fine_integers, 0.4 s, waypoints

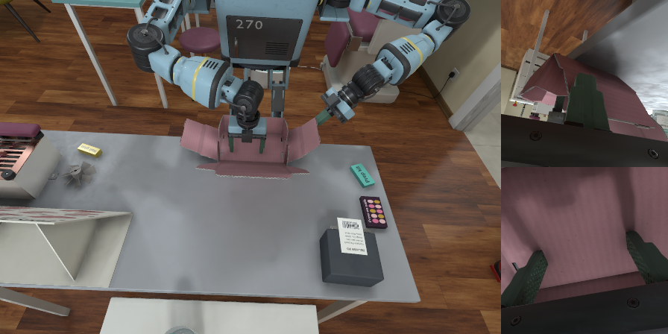R 493 -42 35, 0 0 -100, 0 100 0, 87. L 420 178 87, 26 -67 -69, 93 36 0, 0. Base. Camera 1061 -42 693, -60 2 -80, -3 100 4
49307,-4217,3476,77,31368,-4,8717,41966,17754,8684,13645,19915,-5835,0,0,0,0

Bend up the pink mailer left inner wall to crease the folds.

49292,-4301,2293,78,31408,-20,8787,42225,14816,11114,14637,20144,-5706,0,2,-3,0
